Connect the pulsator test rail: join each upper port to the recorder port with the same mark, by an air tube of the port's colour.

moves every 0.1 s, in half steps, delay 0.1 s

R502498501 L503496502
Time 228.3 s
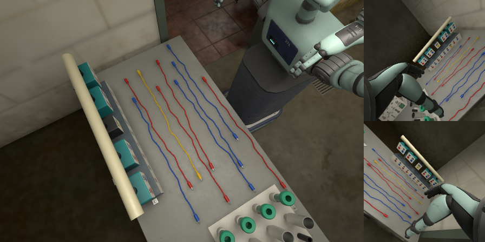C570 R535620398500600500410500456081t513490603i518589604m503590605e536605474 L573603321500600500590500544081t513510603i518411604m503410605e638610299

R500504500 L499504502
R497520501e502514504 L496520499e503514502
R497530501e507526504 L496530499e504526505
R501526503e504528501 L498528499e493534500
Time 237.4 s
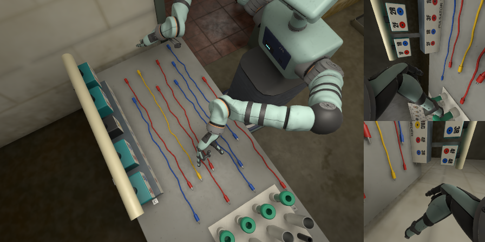C570 R451687416465570562413500451061t513489603i513589604m505537563e516634467 L520686276533570437588500547061t513511603i513411604m505463563e596634298

R502496501
hold
hold
hold
R503494502
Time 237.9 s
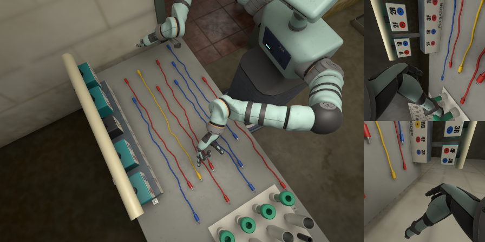C570 R451687416465570562413500451061t513489603i513589604m505537563e516634467 L520686276533570437588500547061t513511603i513411604m505463563e596634298

R505492503
hold
hold
hold
B503500501
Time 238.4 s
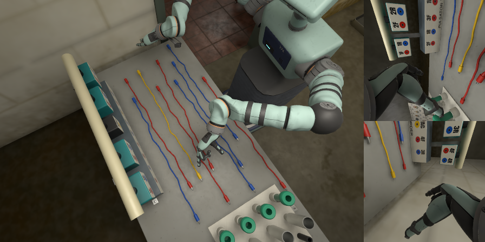C570 R451686417465570562413500451061t513489603i513589604m505537563e516634467 L520686276533570437588500547061t513511603i513411604m505463563e596634298

B512500504
B525500507
B537500511
B544500513
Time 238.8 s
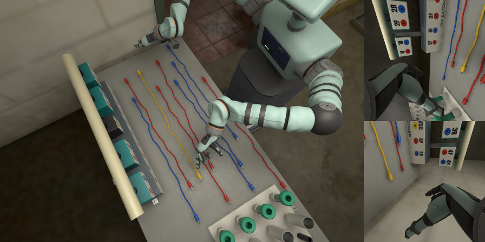C570 R448685413464570562414500450061t513489603i513589604m505537563e510634463 L518685273534570437588501548061t513511603i513411604m505463563e592634295

B546500514
B542500513
B534500510
L513488506 B522500506
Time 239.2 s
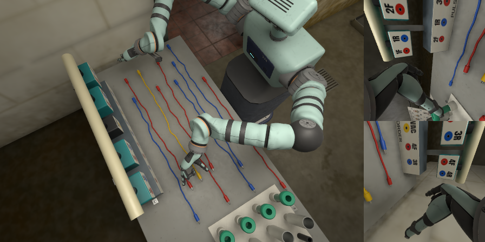C570 R428687395462570561416501446061t513489603i513589604m505537563e491634450 L504687259537570439586499551061t513511603i513411604m505463563e580634284

hold
hold
hold
hold
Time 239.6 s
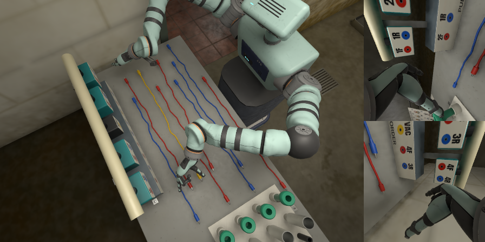C570 R425686391461570560416500445061t513489603i513589604m505537563e486634446 L502686255537570439585500552061t513511603i513411604m505463563e578633281

hold
hold
hold
hold
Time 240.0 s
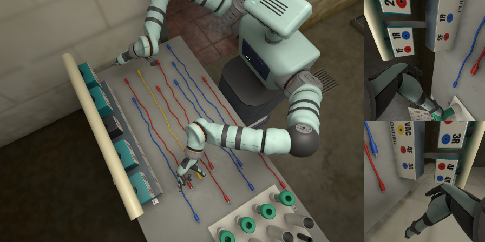C570 R425687391461570560416501445061t513489603i513589604m505537563e486634445 L502687255538570439585500552061t513511603i513411604m505463563e577634282

hold
hold
R492510495t500503501i500497501 L500510500t500497501i500503501
R483526489t500509501i499492501 L498526499t500491501i500508501
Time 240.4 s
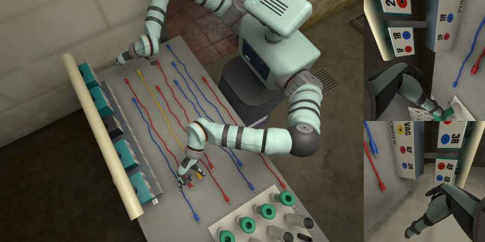C570 R425686391461570560416500445061t513489603i513589604m505537563e485635445 L502686256537570439585500552061t513511603i513411604m505463563e577634281

R474548485t500511501i500489501 L497550498t500489501i500511501
R470568483t500512500i500487500 L495570497t500488500i500512500
R479584489t500511500i500488500 L497586498t500489500i500512500
R491592496t500512500i500487500 L502592501t500488500i500513500
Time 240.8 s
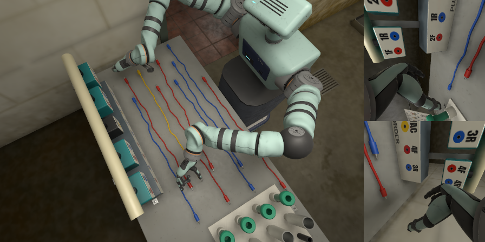C570 R419697388462570560416501446045t513500605i513577605m505537563e483640440 L501697255538570439585500552044t513500605i513422605m505463563e574639281

R500584500t500514500i500487500e487542472 L503582502t500486500i500513500
R504568501t500512500i500488500 L503568502t500488500i500512500
R503540502t500510500i500493500 L503540502t500490500i500510500
R503518502t500508500i500496500 L503518502t500492500i500504500
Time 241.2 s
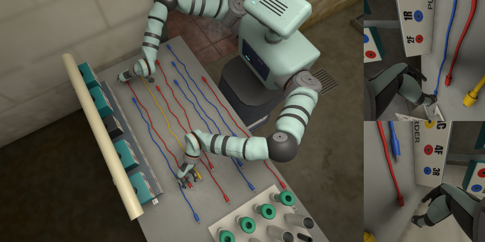C570 R418716387461570560416500446022t513515605i513562605m505537563e480649435 L501716255538570439585500552023t513485605i513437605m505463563e569648280

Rt500502500i500496500 Lt500498500i499504500
R503498502t500503500 L502498501t500497500
Rt501513496i502485496m500500499 Lt501487496i502515496m500500499
Rt500502500i500499500 Lt500498500i500501500m501500500
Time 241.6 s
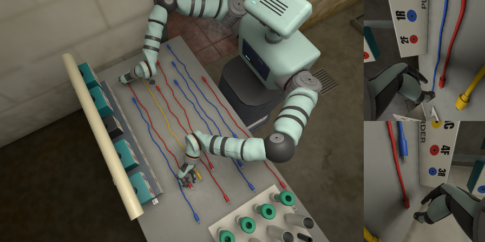C570 R418719387461570560416500445013t513521605i513556605m505537563e479650435 L501719255537570439585500552013t513479605i513444605m505463563e568649280

R502500501t501513496i502488496 L502498501
R502510501t499495502i498507502 L502510501
R502522501500502500500i499505501m500500501 L502522501
R502532501 L501530498e485520505
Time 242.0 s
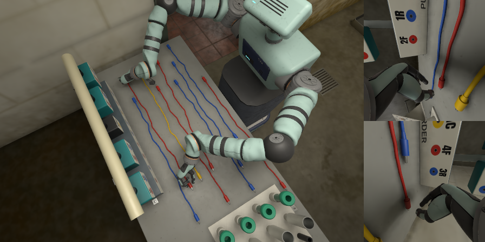C570 R418720387461570560416500445000t514530603i514548603m505537562e479651434 L501720255537570439585500552010t513476604i513445605m506463563e568650280

R502534501 L501532498e484520506
R502526501 L502526501
R502516501t500505499i499499500 L503518502t500497500i500503500m499500500
R503508502t500508499i500496500 L503508502t500495500i500505500
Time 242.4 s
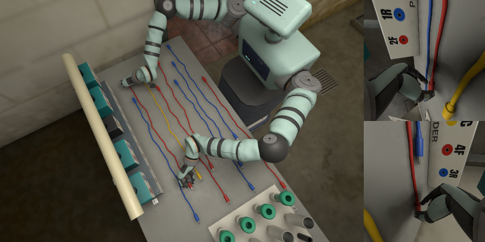C570 R418727387462570561416500446011t512523605i513555605m505537563e479655432 L500727254537570439585500552011t513477605i513444605m506463563e566654280

R502500501 L502500501i500505500
Ri500496500 Lt500495500i501505500
Ri501497499m500500499 Lt500499500i500501500
Rt502511496i502488496m500500497 Lt501491497i502510497m500500499
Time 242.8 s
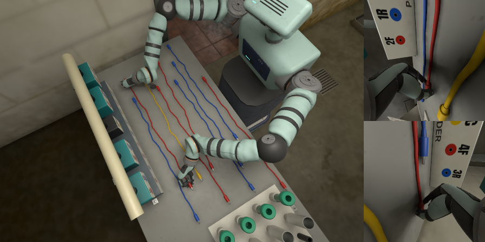C570 R418729387462570560416500446004t512528604i513553606m505537563e478657432 L501729255537570439585500552005t513473605i513448606m505463562e565655280

Rt503520492i504480492 Lt502482493i503518492m500500497
Rt503522490i504478491m500500497 Lt502476490i504523489
R504494501t502522490i503478490m500500497 L502494501m500500497
R508480495t503521491 L498476506t503477490i504522490m500500497
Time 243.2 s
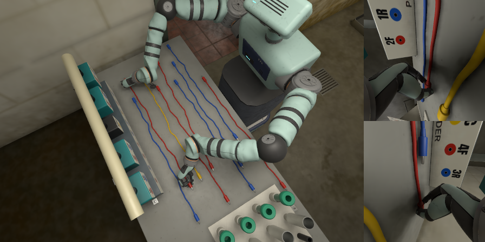C570 R418729387462570560416500446002t513530604i515552605m505537560e478656432 L501729255537570439585500552002t513472604i513450605m505463560e565655280

R508458491m500500497 L497456512
R509446489t503514495i501484494 L495446516t504480492i503520492m500500497
R511446490t502508497i499490497m500500497 L495448516t503487496i502513495
R509466494 L497466508t502490497i502511496m500500497
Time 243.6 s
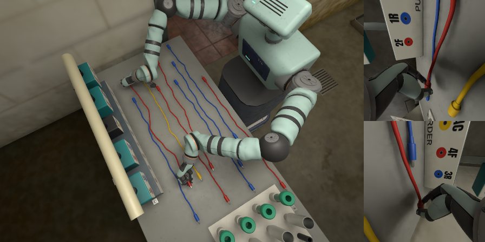C570 R419722385462570560416500446001t512530604i515552605m505537557e479653433 L499722256537570439585500552002t512471604i513450605m505463557e566651281

Rm500500498 Lt502490497
Ri501490497m500500498 Lm500500498
Lm500500498
R502496501 L503496502
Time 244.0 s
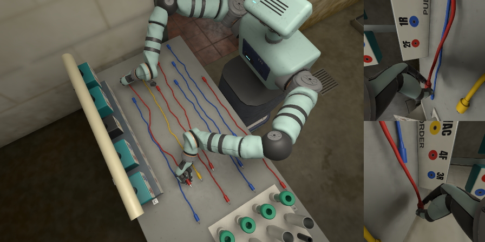C570 R420718384462570560416500446003t513529604i513552605m506537554e480651433 L499718257537570439585500552003t513472604i513450605m505463554e566649281

hold
hold
hold
R504480498502496501500 L499480504500506500500
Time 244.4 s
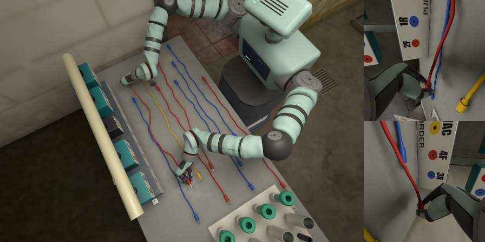C570 R420718384462570560416500446003t513529604i513552605m506537553e480651433 L499718257537570439585500552003t513472604i513450605m505463553e567649281

R507460497502490501500 L500460507500512500500
R510432495500482500500e507468519 L500432512499520497500
R513408492501476498500e514456530 L497410515499526497500e537458495
R512396489502472497500e515458536 L498398518502530497500e544454495
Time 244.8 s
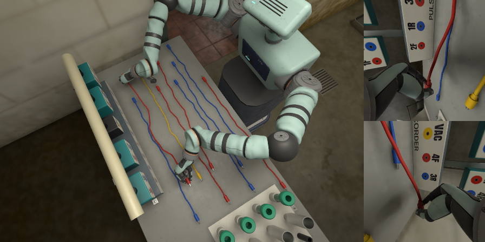C570 R421707383456569557422501438003t513529604i513552605m506537553e482643438 L498707259531569435591499542003t513472604i513450605m505463553e573642280

R512396489504470498500e516462534 L495396518502532497500e541462496
R513404487504468498500t502511497m500501499e515468531 L494404520501532496500t502488496m500499499e535470497
R515416481501468498500t502513495i502487495 L491416525501532496500t502485495i502514495
R520438473501468498500t502516494i503485494 L483438534501534496500t502484494i503515494
